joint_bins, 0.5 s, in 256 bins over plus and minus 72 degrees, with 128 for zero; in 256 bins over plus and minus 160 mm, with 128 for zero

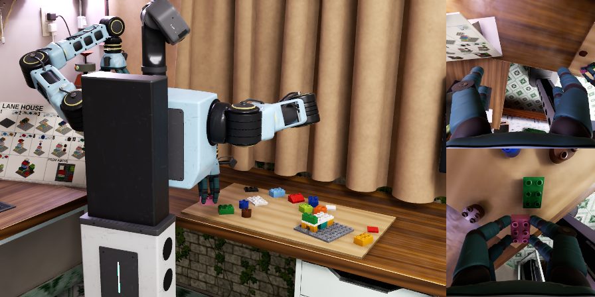R joints 91 26 -109 118 -98 74 63, 344 -40 808, 0 0 -100, -86 -50 0, 25, tips 19 -21 130, 19 21 131, -19 20 131, -19 -21 131. L joints 126 63 -99 91 107 -112 120, 452 351 1105, 0 0 -100, 0 -100 0, 112, tips 19 66 131, 19 -66 131, -19 -66 131, -19 66 131. Torso joints 633. Base. Camera -1283 -651 1453, 91 32 -27, 33 -94 1

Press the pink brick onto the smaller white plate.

136 181 123 146 127 132 128 23 128 128 128 128 128 128 128 128 128 128 128 128 128 128 127 128 128 129 128 255 128 128 128 128 128 128 128 128 128 128 128 128 129 128 128 128
